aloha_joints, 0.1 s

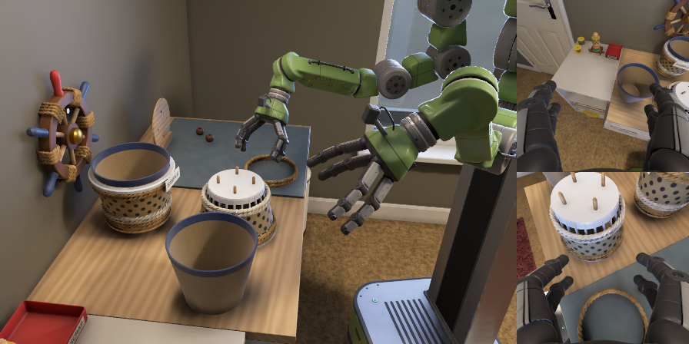R joints 1 -16 75 45 59 -94 67, 604 -79 948, 41 50 -77, 78 -63 0, 95, tips 18 -56 146, 18 55 146, -18 55 146, -18 -55 147. L joints 44 -9 85 58 69 -111 96, 560 471 1176, 79 0 -62, 0 -100 0, 126, tips 18 74 147, 18 -74 147, -18 -74 147, -18 74 147. Torso joints 735. Base. Camera 763 1099 1613, -11 -84 -53, -99 13 2
[0.773, -0.162, 1.482, 1.013, 1.210, -1.933, 1.670, 1.00, 0.018, 0.074, 0.147, 0.018, -0.074, 0.147, -0.018, -0.074, 0.147, -0.018, 0.074, 0.147, 0.019, -0.281, 1.304, 0.794, 1.037, -1.638, 1.164, 0.75, 0.018, -0.056, 0.146, 0.018, 0.055, 0.146, -0.018, 0.055, 0.146, -0.018, -0.055, 0.147, 0.735, 0.000, 0.000, 0.000]

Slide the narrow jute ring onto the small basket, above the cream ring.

[0.772, -0.162, 1.481, 1.014, 1.208, -1.932, 1.670, 1.00, 0.018, 0.074, 0.147, 0.018, -0.074, 0.147, -0.018, -0.074, 0.147, -0.018, 0.074, 0.147, 0.135, -0.335, 1.290, 0.807, 1.134, -1.705, 1.016, 0.75, 0.018, -0.056, 0.146, 0.018, 0.056, 0.147, -0.018, 0.056, 0.146, -0.018, -0.055, 0.147, 0.735, 0.000, 0.000, 0.000]
